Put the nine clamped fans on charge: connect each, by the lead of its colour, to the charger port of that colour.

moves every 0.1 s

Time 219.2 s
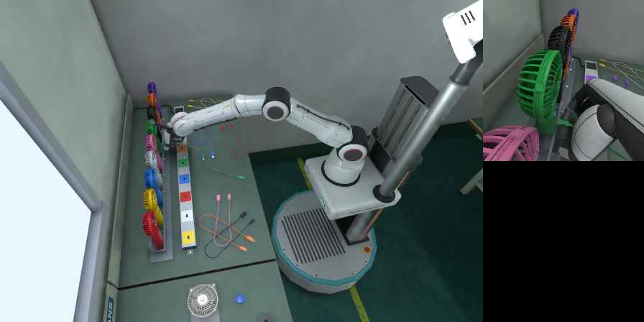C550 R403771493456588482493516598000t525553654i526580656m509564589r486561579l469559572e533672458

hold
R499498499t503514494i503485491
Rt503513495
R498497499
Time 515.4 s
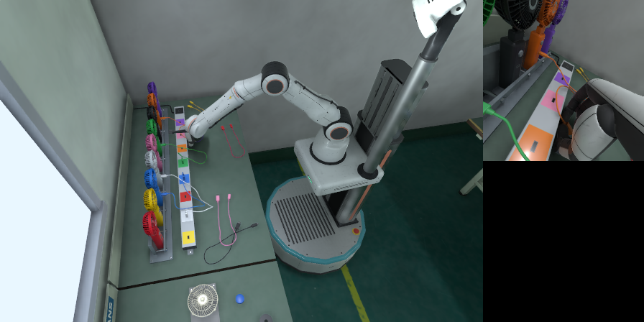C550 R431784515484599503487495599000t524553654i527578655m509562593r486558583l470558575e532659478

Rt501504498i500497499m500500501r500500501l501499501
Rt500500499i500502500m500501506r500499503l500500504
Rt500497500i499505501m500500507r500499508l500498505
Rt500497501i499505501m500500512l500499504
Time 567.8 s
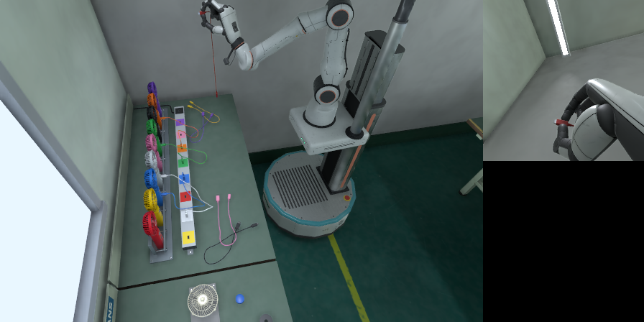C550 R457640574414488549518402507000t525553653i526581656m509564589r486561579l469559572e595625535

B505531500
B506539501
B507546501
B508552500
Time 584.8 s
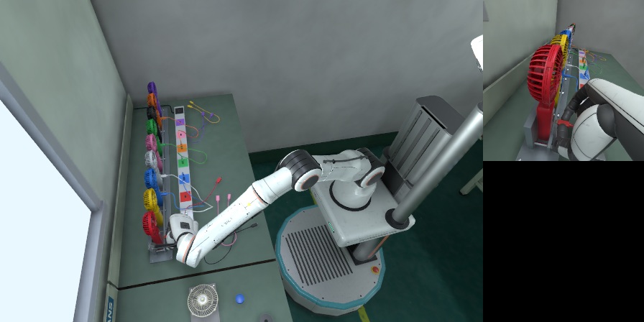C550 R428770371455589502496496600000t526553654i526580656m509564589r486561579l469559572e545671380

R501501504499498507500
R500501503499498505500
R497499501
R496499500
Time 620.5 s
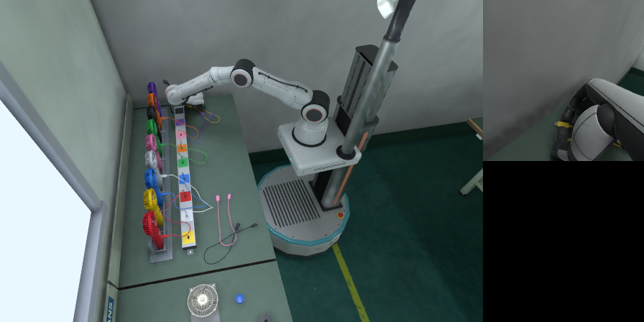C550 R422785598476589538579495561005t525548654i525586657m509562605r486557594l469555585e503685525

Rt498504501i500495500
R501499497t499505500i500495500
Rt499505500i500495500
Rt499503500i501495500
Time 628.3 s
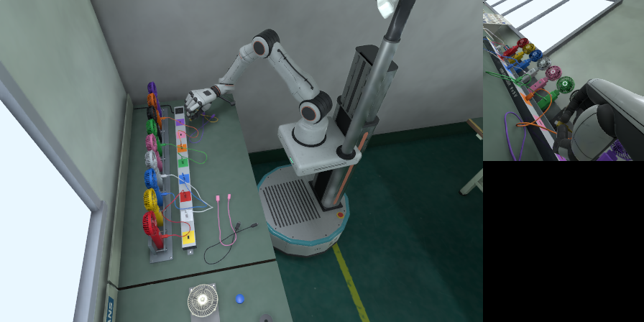C550 R429765541437566460468430436000t525552655i526580657m509562598r486558587l470557579e527664550

R496502506512486499500
R496501506513486499500
R497501505513487499500
R497501505513487499500
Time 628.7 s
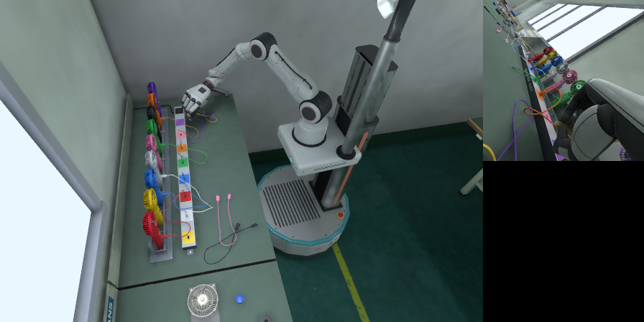C550 R428767544446574460483444419000t525552655i526580657m509562598r486558587l470557579e525668551

R498501505514487499500
R497502506514488498500
R497502505514488497500
R497502506515488497500
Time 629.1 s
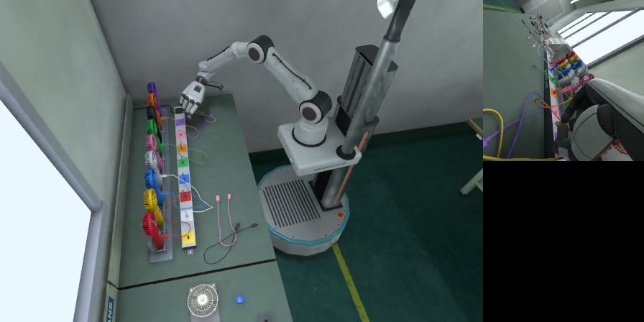C550 R427769547456583467499463407000t525552655i526580657m509562598r486558587l470557579e521670549

R497502506515488498500
R497503507515489497500
R496504510515490497500
R495506513514492498500
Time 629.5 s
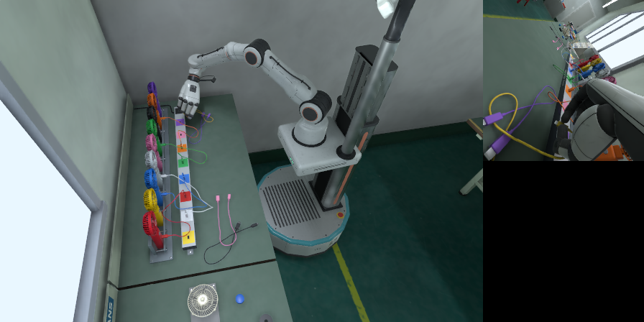C550 R425771551464591479515484403000t525552655i526580657m509562598r486558587l470557579e518673546

R494508516512494498500
R494509517507498500500
R495508516503501501500
R498504510
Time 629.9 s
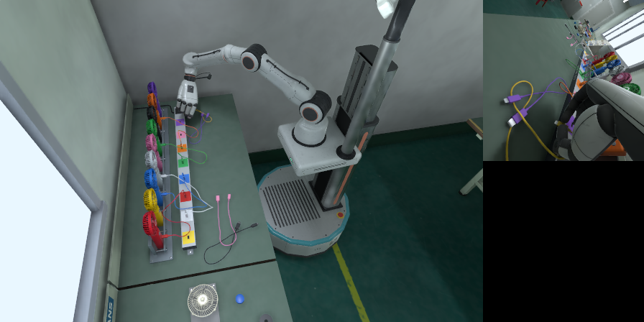C550 R422776559466593488520495402000t525552655i526580657m509562598r486558587l470557579e515679547

hold
hold
hold
R501504500501500501500
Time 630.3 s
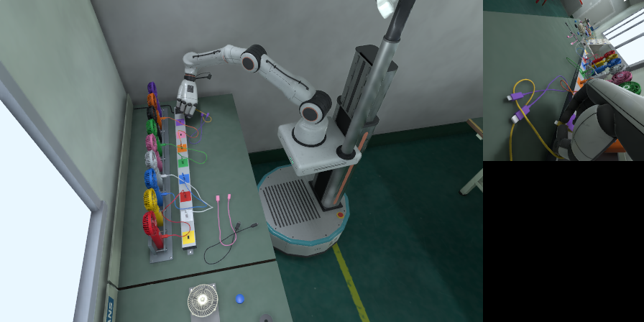C550 R422776560465593488519495402000t525552655i526580657m509562598r486558587l470557579e515680547

R502509500
R502509499501500500500
R501505499
R501504499
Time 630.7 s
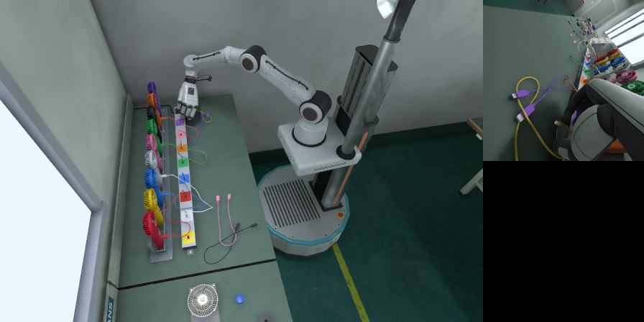C550 R422780560465593489519496402000t525552655i526580657m509562598r486558587l470557579e514681547

R501504500
R499502499
R497499499
R498499498
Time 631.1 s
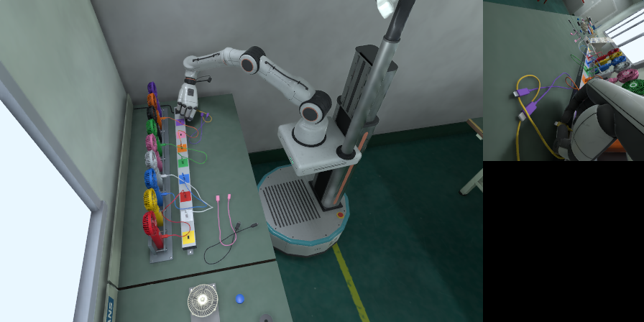C550 R421782560465593489519496402000t525552655i526580657m509562598r486558587l470557579e514682548

R499501499
R498501499
R498501499
hold
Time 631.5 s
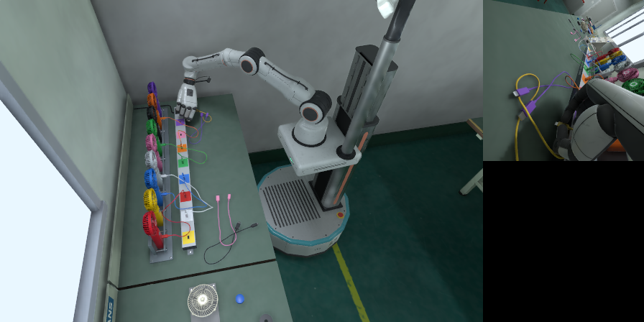C550 R420782560465593490519496402000t525552654i526580657m509562598r486558587l470557579e513684548

hold
R499501499t499502499i500497499
R498501499t499501499i500499499m500500501r500500501l501499501
R496503499t499499500i500502500m500500503r500500503l500500502
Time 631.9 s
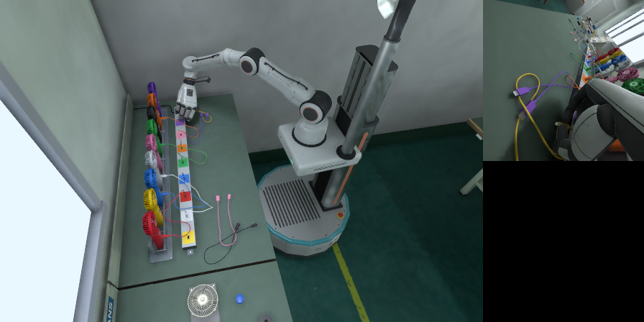C550 R420782560465593490519496402000t525551654i526580656m509562599r486558588l470557579e513684548

R495504499t499498500i499504500l500500502
Rt499497501i499504501m500500503r500500503l500500502
Ri499503500m499500503r500500503l500500502
Ri500501500m499500503l500500502
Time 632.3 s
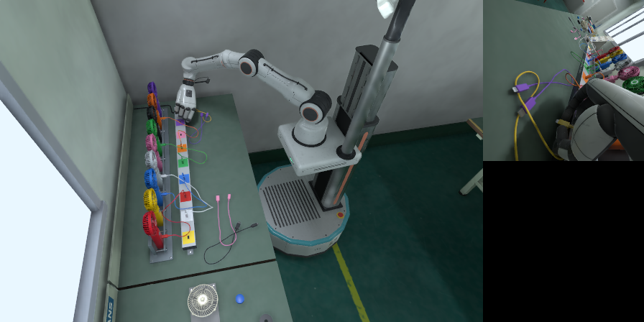C550 R419783560465593490519496402002t525550654i525584657m509562603r486558591l469556582e512686548

Rt499503500i501497500m500500503r500499502l501499503
Rt499505500i501495500l501499502
R500500499i500495500
Rt499503498i500497498
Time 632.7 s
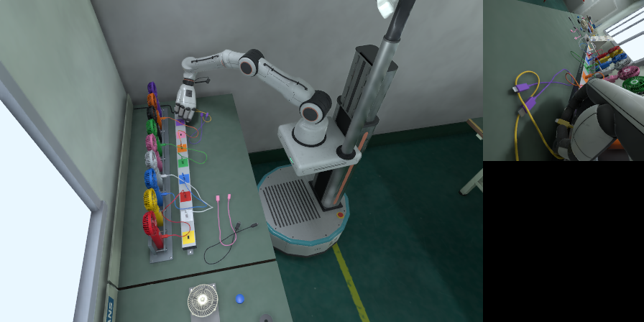C550 R419783560465593490519496402000t526552655i526583658m509562605r486557593l470555585e512686548

Rt500509496i502491495m500500496r500501497l500501497
Rt501514493i503486492m500499495r500500496l501500496
Rt501515493i503486492r500500496l501501496
Rm500500495r500500496l501501496
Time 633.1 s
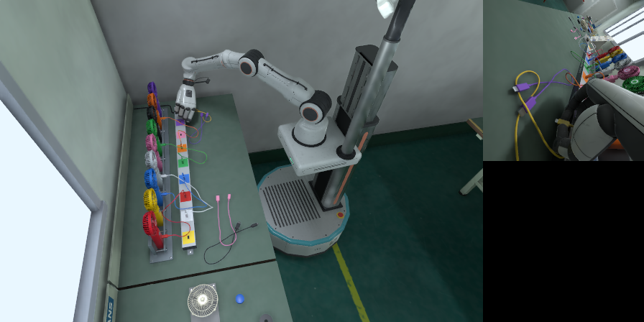C550 R419784560465593490519496402000t526553654i527581656m509561601r486557590l470556581e512686548

Rm500500495r500500496
Rr500501496l501501497
Rm500500496r500501496l500501497
Rm500500496r500501496l500501497
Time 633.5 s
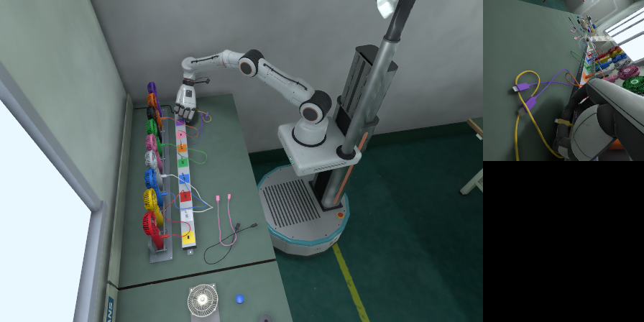C550 R419784560465593490519496402000t526554654i527581656m509561596r486558586l470557577e512686548

hold
R502498499m500501496r499501497l500501497
R503495499
R505491499m500502498r499502498l500501498
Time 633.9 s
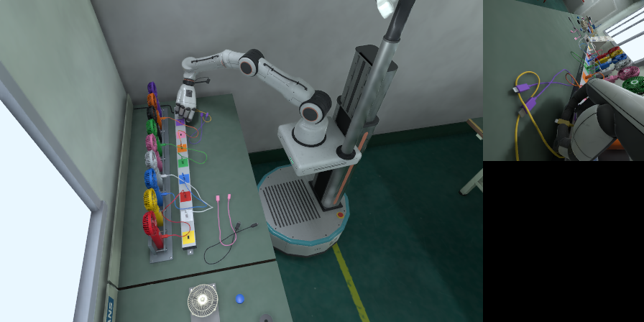C550 R419783560465593490519496402000t525554653i527581656m509562590r486559581l469559573e513685548

R507485500
R509480501t501509496i501490495m500501499r500502498l500500499
R512477499499501501500t501505498i500494497r500502498l500500499
R516475497498502502500
